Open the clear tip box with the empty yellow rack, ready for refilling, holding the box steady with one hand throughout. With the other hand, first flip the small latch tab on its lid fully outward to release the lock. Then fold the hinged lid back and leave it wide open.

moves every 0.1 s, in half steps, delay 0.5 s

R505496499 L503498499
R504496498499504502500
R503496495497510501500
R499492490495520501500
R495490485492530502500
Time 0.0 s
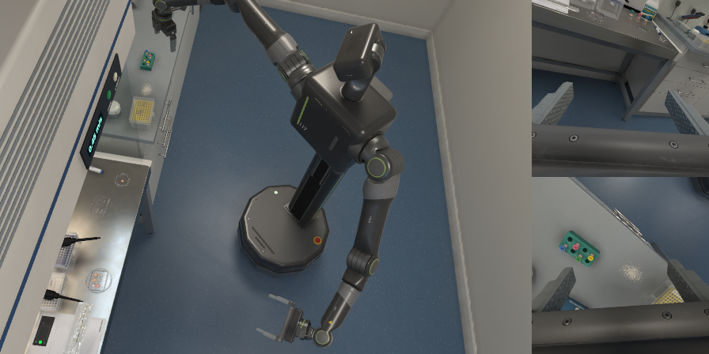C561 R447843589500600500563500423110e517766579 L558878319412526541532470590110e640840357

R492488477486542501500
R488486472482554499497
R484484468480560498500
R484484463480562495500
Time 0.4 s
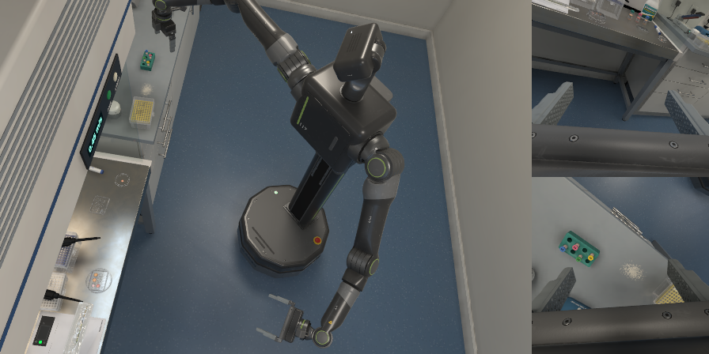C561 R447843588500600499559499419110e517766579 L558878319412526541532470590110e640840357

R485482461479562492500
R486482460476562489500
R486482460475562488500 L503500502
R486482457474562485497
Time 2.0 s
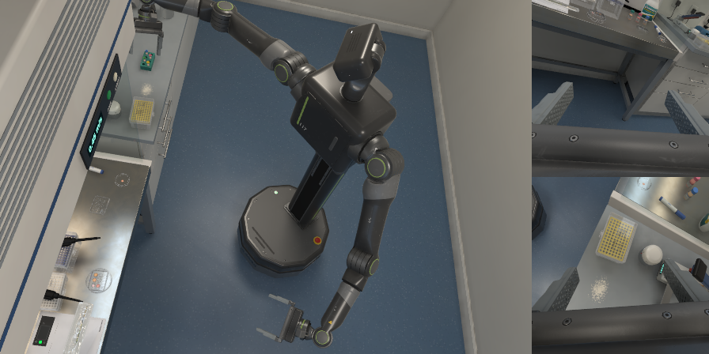C561 R431828553495581442409472470101e507784571 L558878319412526541532470590110e640840357

R503492490495506493500
R505496496
R505496499500500500500
hold
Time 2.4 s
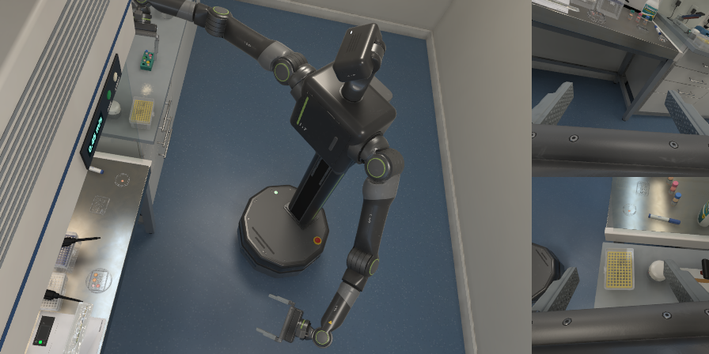C561 R429823543497571430400494498101e502786566 L558878319412526541532470590110e641840357

hold
hold
hold
R510496499
hold
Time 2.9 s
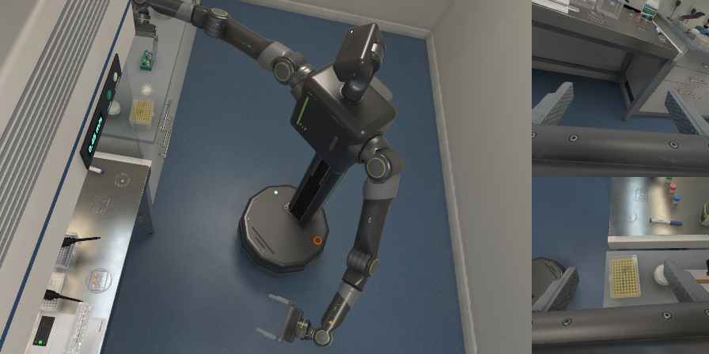C561 R428822541498570428400500502101e501787564 L558878319412526541532470590110e641840357

hold
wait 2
R505502499 L502502501
R505510499e499514497 L502510501e494510499
R505520499e498526496 L503522499e495524497
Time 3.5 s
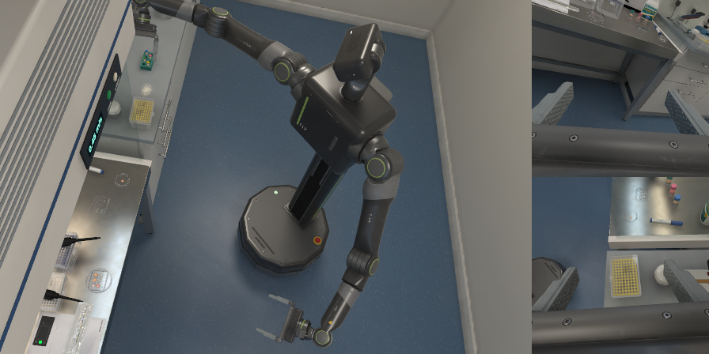C561 R429821541498570428400500502101e502787565 L558878319412526541532470590110e641840357

R504530500e498538496 L504532500e495534497
R504538500e498542496 L503540499e492536498
R505548499e498548496 L503550499e488538497
R505548499e498548496 L502548501e488540497
R504544500e496546495 L503544502e492540498
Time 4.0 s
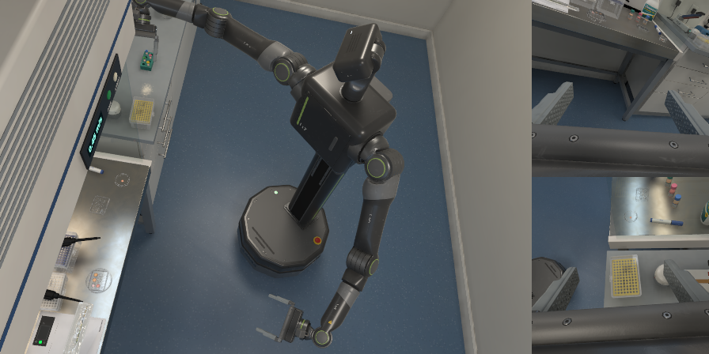C561 R429823541498570428400500502101e502788565 L558879319412526541532470590110e640841357

R504540500e496544495 L504540500e494538499
R505534499e498542496 L504538500e495538497
R505534499e498542496 L503538499e494538499
R504538500e498544496 L502540501e494538499
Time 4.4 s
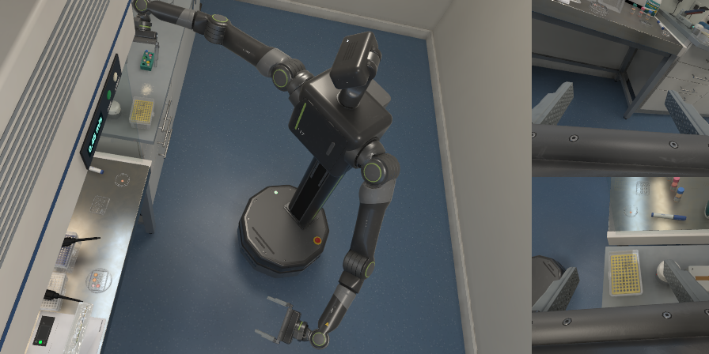C561 R429833541498570428400500502101e502799565 L558890319412526541532470590110e639851357

R504538500e496544495 L502538501e496538500
R504538498e498542496 L502538501e496538500
R504534498e498542496 L503536499e497538498
R505538499e498544496 L503540499e494540499
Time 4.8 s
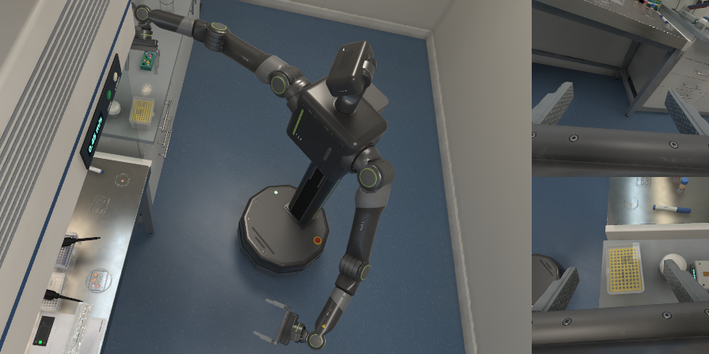C561 R429842541498569428400500502101e502806565 L558898319412526541532470590110e639858357

R504538500e498544496 L504540500e497540498
R504540500e498544496 L503540502e494540499
R504536500e498542496 L502538501e496538500
R504538500e498542496 L502538501e494538499
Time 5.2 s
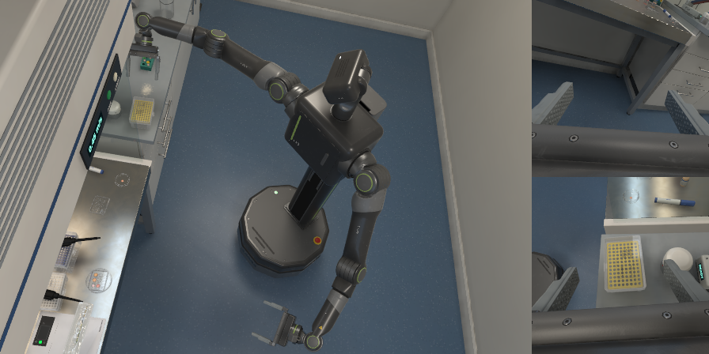C561 R429850541498570428400500502101e502815565 L558907319412526541532470590110e639867357

R505536499e498542496 L503536499e495538497
R505536499e498542496 L503536499e497538498
R504530500e498540496 L503532499e500540500
R503520499e497532498 L502524501e503536499
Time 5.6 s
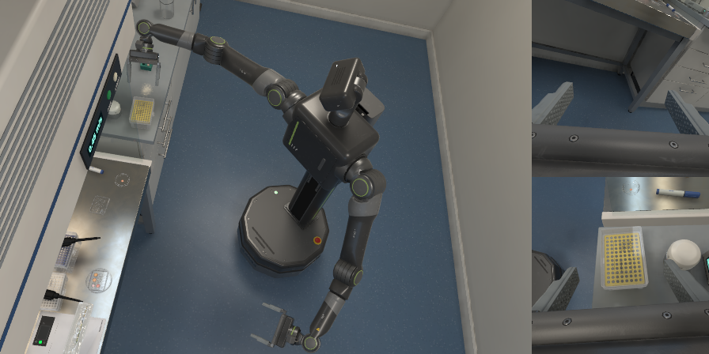C561 R429861541498570428400500502101e502826565 L558917319412526541532470590110e639878357

R504508498 L502512501e500520500
hold
L504498500
R506500501
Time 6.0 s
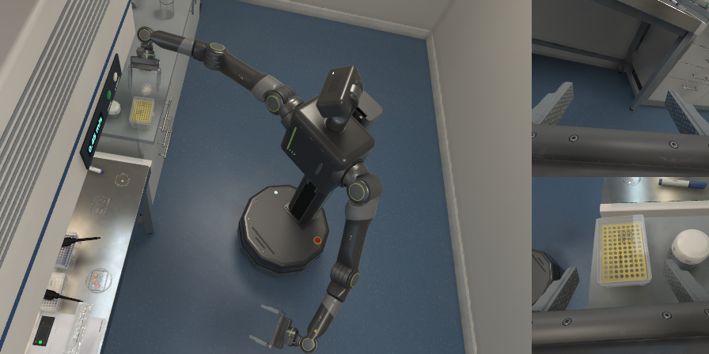C561 R429868541498570428400500502101e502833565 L558925319412526541532470590110e639885357

hold
hold
R503508499
R503520499
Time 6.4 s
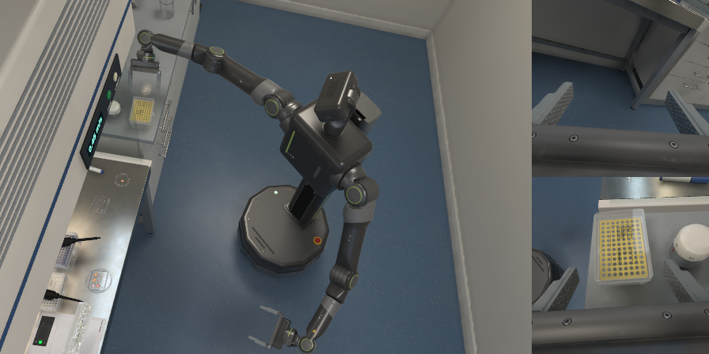C561 R429871541498570428400500502101e502836565 L558928319412526540532470590110e641890357

R503536499
R502550501500502500500
R502560501
R503562499
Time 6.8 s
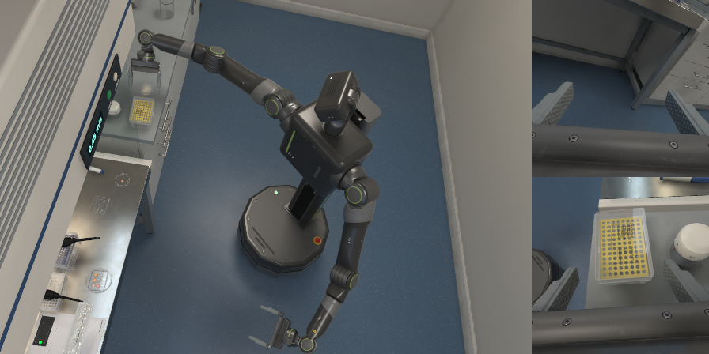C561 R429871541498570428400500502101e502836566 L558928319412526541532470590110e641890357

R503552495
R502540492
R503528488
R504516486
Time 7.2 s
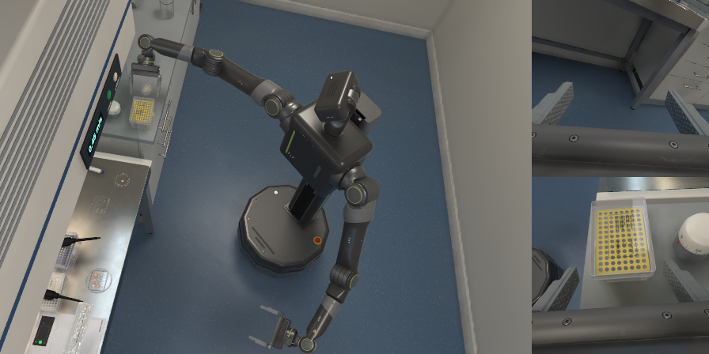C561 R429879541498569428400500503101e501841564 L558928319412526541532470590110e641890357

R504508489
R504504493
R505502496
R504498498
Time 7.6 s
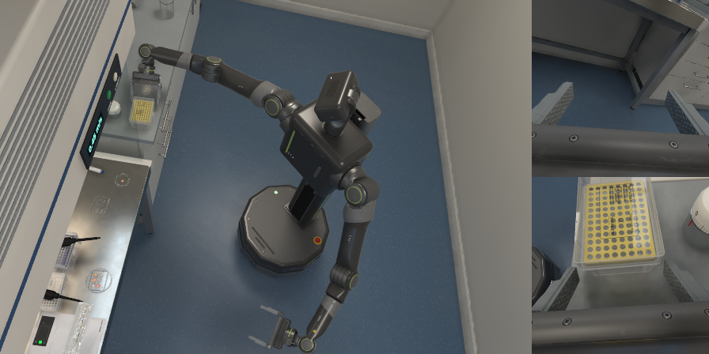C561 R429891540498569428400500503101e500847561 L558928319412526541532470590110e641890357

hold
R503498499500500500466
hold
hold
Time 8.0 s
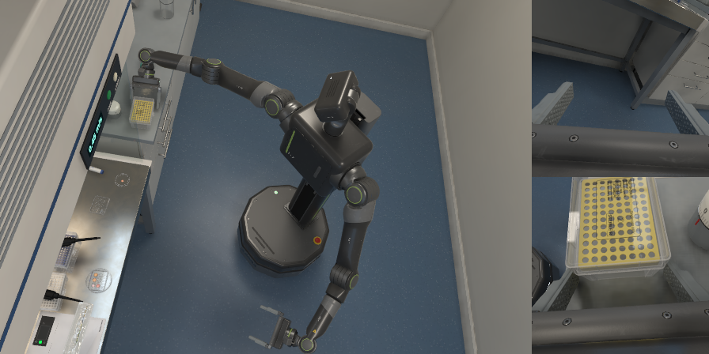C561 R428894538498570428400500503101e501849560 L558928319412526541532470590110e641890357

hold
hold
hold
hold
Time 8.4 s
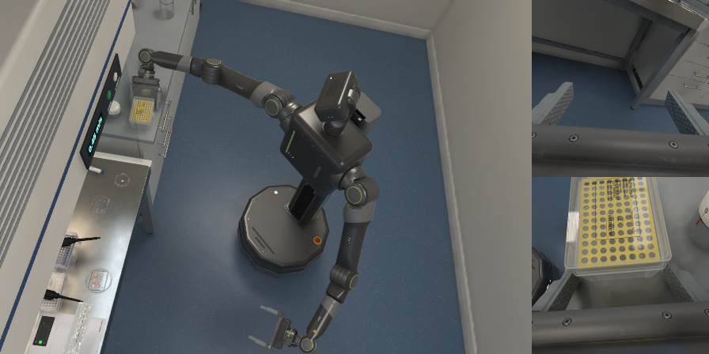C561 R428894538498570428400500503101e501849560 L558928319412526541532470590110e641890357

hold
R505490499 L495492504499502502500
R505478499 L485484510498504503500
R511460497 L471472518496508507500
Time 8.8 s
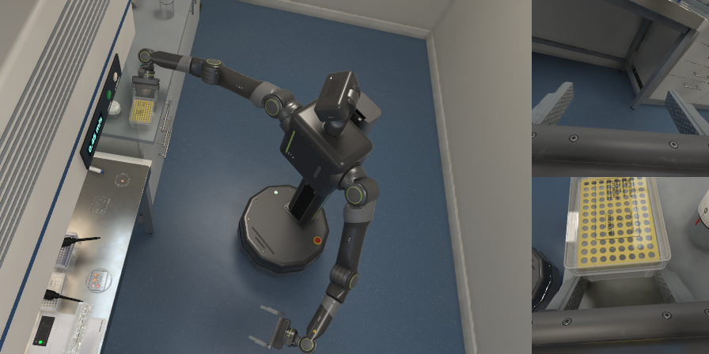C561 R428894538498570428400500503077e501849560 L558928319412526541532470590110e641890357

R521446491500498500500 L461460524497512510496
R535434483499494502500 L449446533496516511500
R547428474497490501500 L441436542493518512494
R557434461498484499500 L440428548489520515500
R561444450498480499500 L441426551491520516497
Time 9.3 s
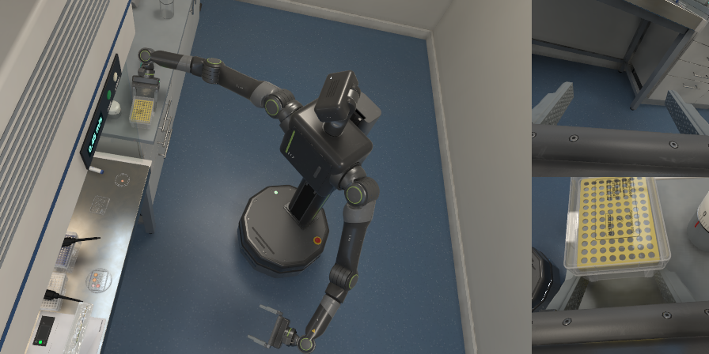C561 R428893538498570428400500503077e501848561 L556927320413526542534471589110e640890357

R561458438496474500500 L443426550491520516500
R560468428496470500500 L448424553489522515500
R559474421496470500500 L452422555488520514500
R561474418497470501500 L455420557488520516495
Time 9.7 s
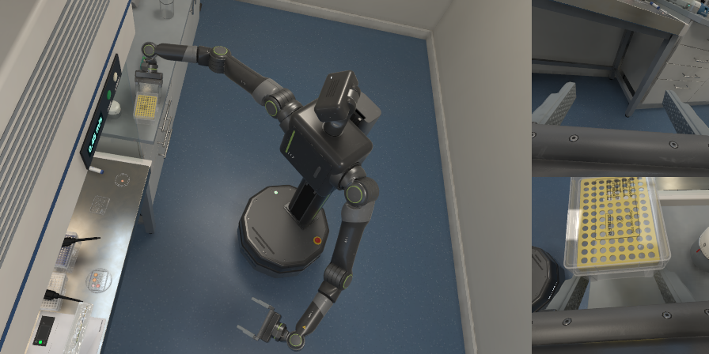C561 R435880534500570428400500499077e508838571 L545916327416521550546478586104e634889357

R561474415497474501500 L463420560488520516500
R558472411498480499500 L467420562487520515497
R555470409498488499500 L470418564486520517500
R551470407 L472418565486520517500
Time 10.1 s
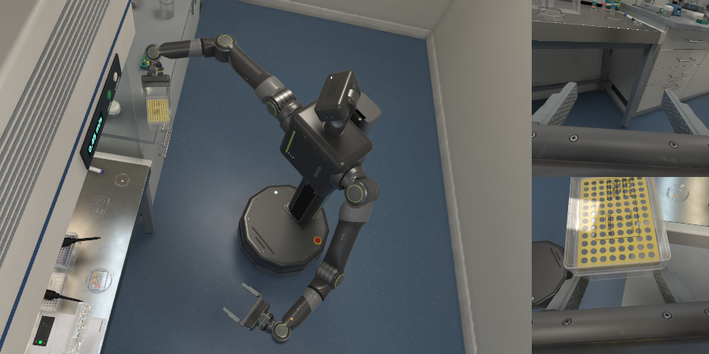C561 R447871521514569429402500480077e511828575 L532899338423516562561490579101e625888358

R548470405499500502500 L478420566484520516500
R543468405499504502500 L483418566484518516495
R540468403500508500500 L488420569484518516500
R541470401502508501500 L491420571483518518497
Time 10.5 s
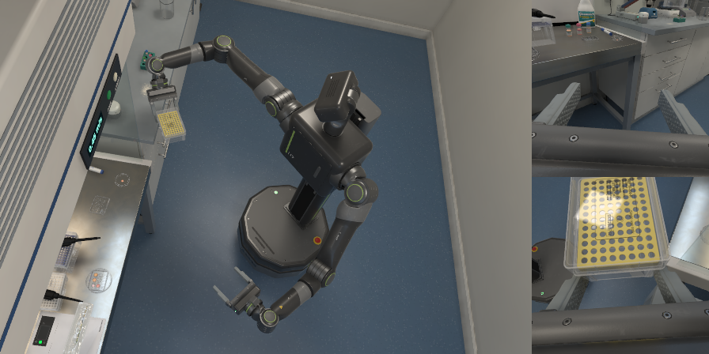C561 R459866502528568432408500462077e509829574 L523882351431515571572505569093e615886359

R541470401502508501500 L496420571481518517500
R540470403500508500500 L502422573481516517497
R540470403 L508424574480516519500
R542472404 L513424574479516520497
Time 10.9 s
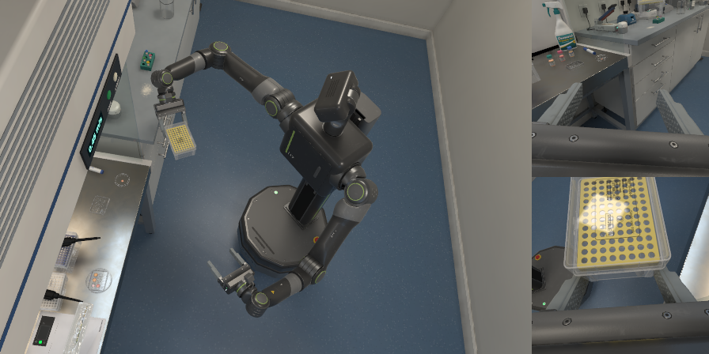C561 R470860481529568433408500461077e505835569 L517864366441516579580522556088e605883361

R544472403500498500500 L515426573479516520500
R545474406502494501500 L519432571482514520500
R541476413500490500500 L521442563484512516500
R537478424497490501500 L520456549487508515497
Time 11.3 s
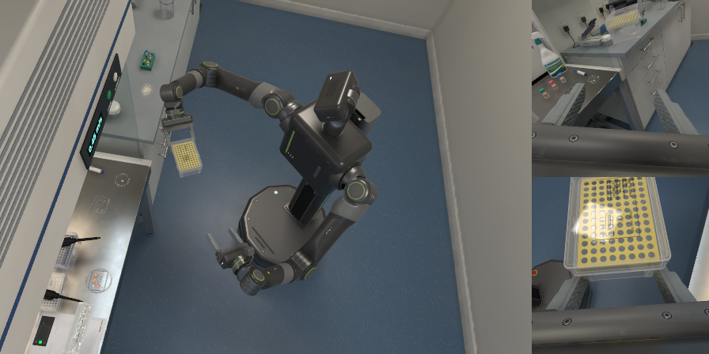C561 R478854460524569432406500466077e496850553 L515847382449521583582540541082e595879364

R528484447497492501500 L517468535491506511500
R521490468 L512480523494504506500
R511494485500498500500
hold
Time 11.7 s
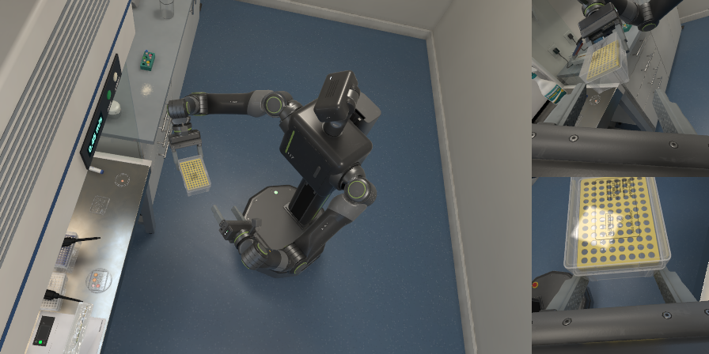C561 R488848436526570433407500464077e489865515 L518830400455528585578558522079e584872369

hold
hold
L504498500
hold
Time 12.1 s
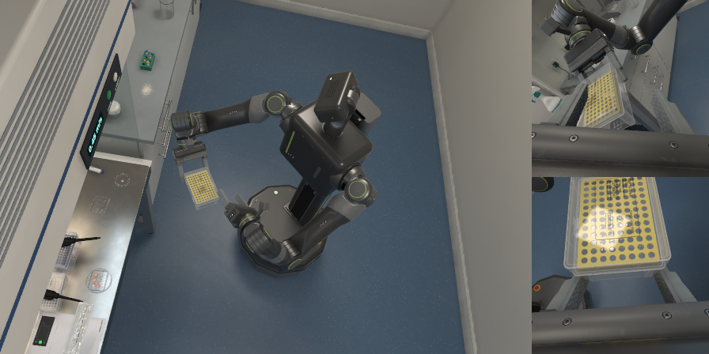C561 R492845426529569434409500460077e489866502 L520825406457531585575564515076e581870370

R502500501
hold
R502498501
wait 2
L501502503499500506500
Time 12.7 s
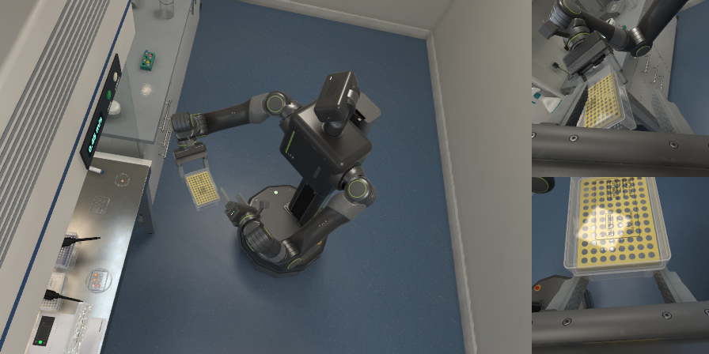C561 R493845426529569434409500459077e489866501 L520824407457531585575565515076e581869370

L499504506500502512494
L496510511500504521500
L491514516500504528490
L488516516502502533500
L488518516502502533486
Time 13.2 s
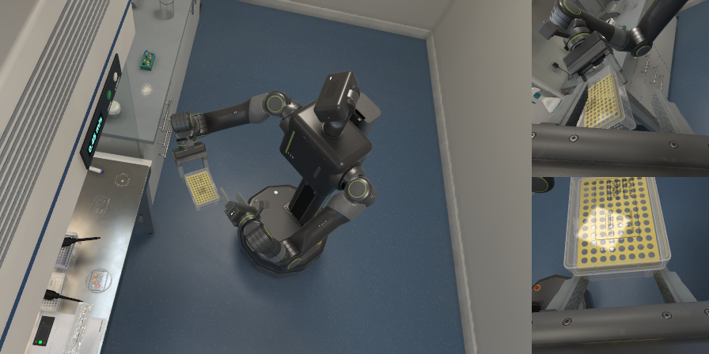C561 R492845426529569434409500459077e489866502 L520824407457531585575565515076e581869370

L490518517501504535500
L489516519501504535495
L489518519502504533500
L488518521500504532497
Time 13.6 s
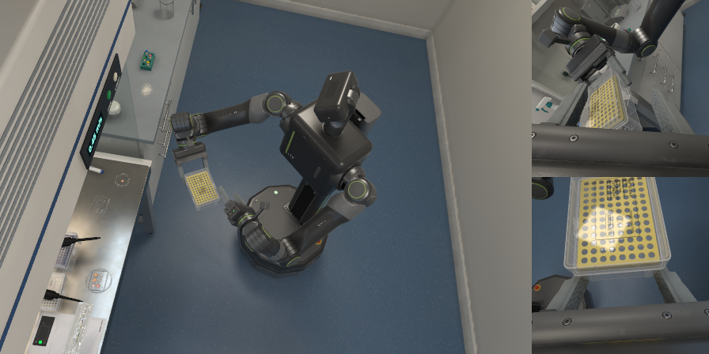C561 R492845426529569434409500459077e489866502 L518827409454523586563577513071e582876376

L484514523496502530500
L481510526494502527500
L481506526495502520500
L483504522495500513500
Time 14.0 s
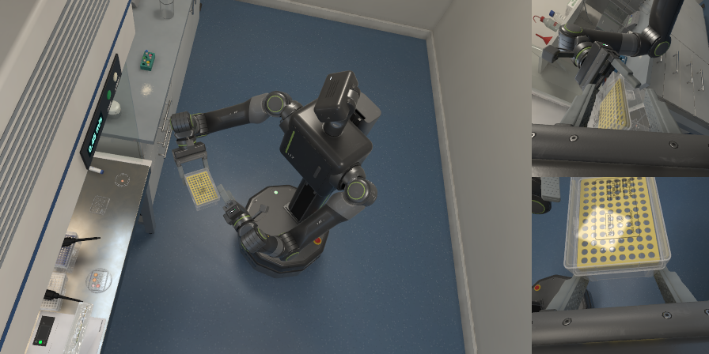C561 R492845426529569434409500459077e489866502 L515831413452511587544589512057e583882382

L489502515
L496498507499500502497
L501498503499500502497
hold
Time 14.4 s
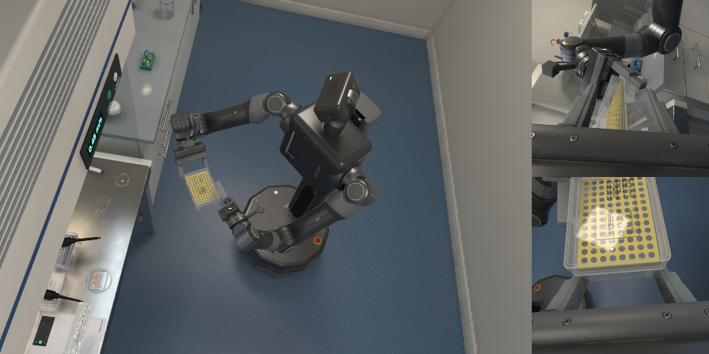C561 R492845426529569434409500459077e489866501 L511834418453502588523597510054e582886391

hold
L504498500500500500460
L504498500500500500460
L503498499502500501463
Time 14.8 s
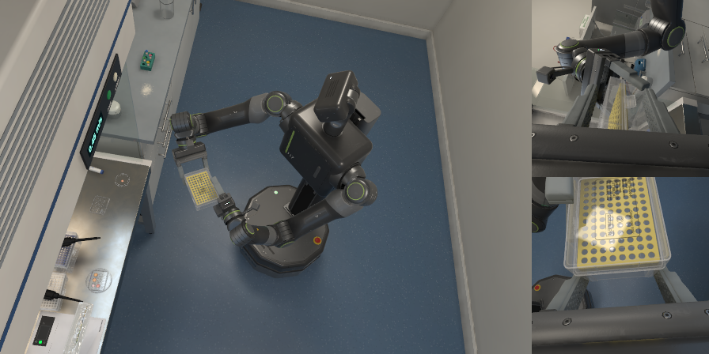C561 R492845426529569434409500459077e489866501 L507835422453501588517598507054e580885395

hold
L503498499500500500500
hold
L504498500
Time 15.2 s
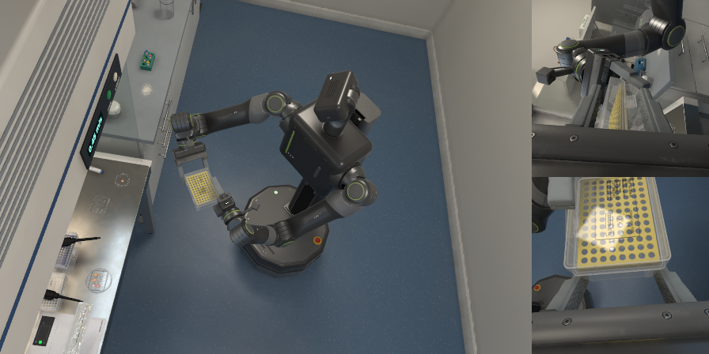C561 R492845426529569434409500459077e489866501 L507835422453502588516598507034e580885396

hold
hold
hold
hold
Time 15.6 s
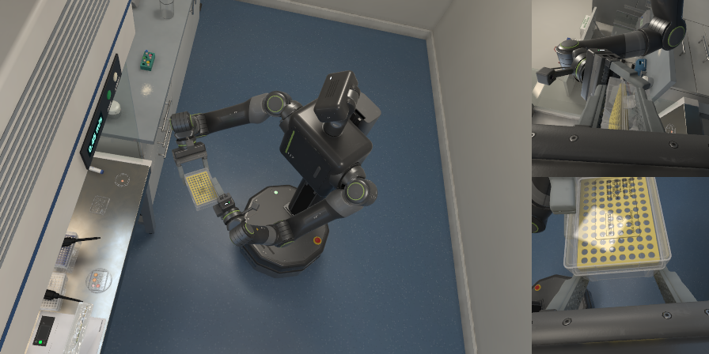C561 R492845426529569434409500459077e489866501 L507835422453501588516598507033e580885396

L507496500
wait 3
L507498500502500497500
L507496500505500491500
L507496500507502488500
L507494500507502488500
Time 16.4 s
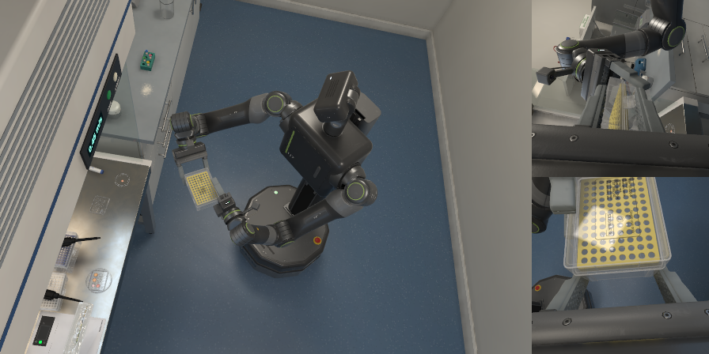C561 R493845426530569434409500459077e489866501 L507835422452502588516598507033e580885396

L507494500505500487500
L507496500504500489500
L507498500502500492500
L507500500501500494500
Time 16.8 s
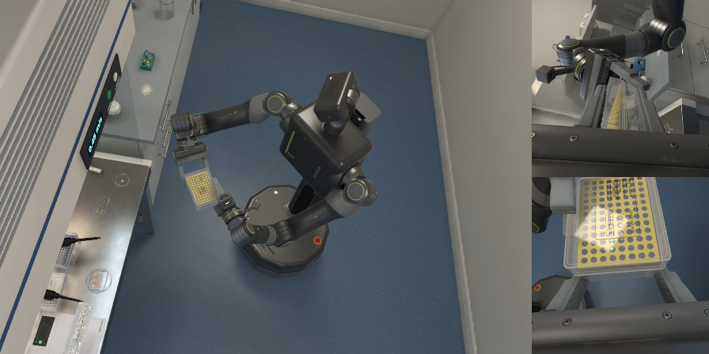C561 R493845426530569434409500459077e490866501 L508835422452502588520598509033e580886396

hold
L505502499
hold
hold
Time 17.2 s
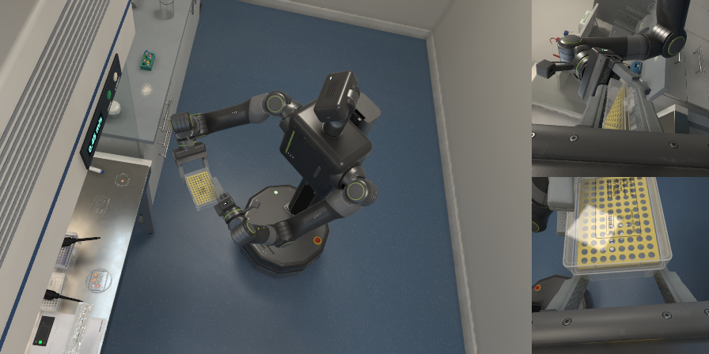C561 R493845426530569434409500459077e490867501 L508834422453502588528595513031e580885395

L505496499503502490500
L504488498506502482500
L499476497512500472500
L494468494516500461500
L491464492519502455500
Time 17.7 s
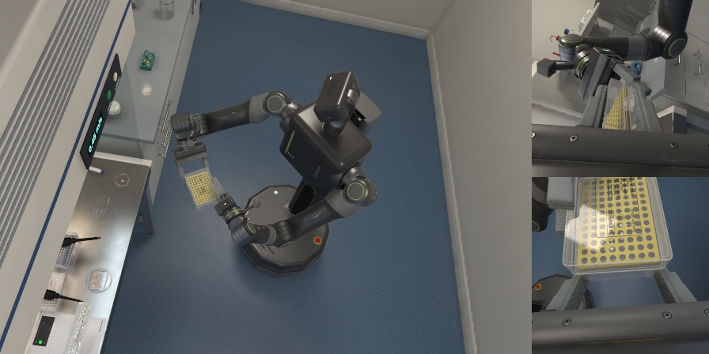C561 R493846426530570435409500459077e490867501 L508834422453502588530594514031e580885395

L489464491520500454500
L487466490520500454500
L483468490520500454500
L481470489520500454500
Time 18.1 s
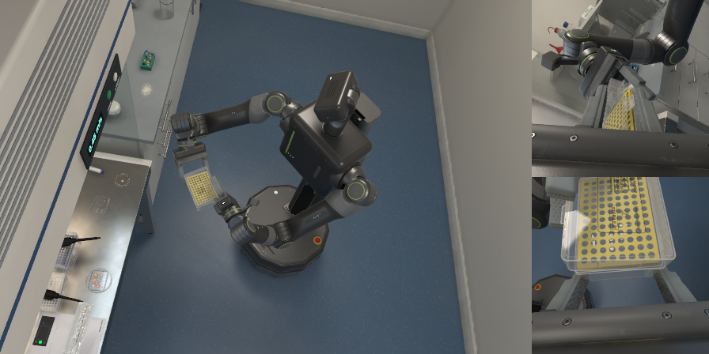C561 R493846426530570435409500459077e490867501 L507830422453503588543588520031e579883394

L479472488520500454500
L476476486520500454500
L474478485520500454500
L472482484520500454500
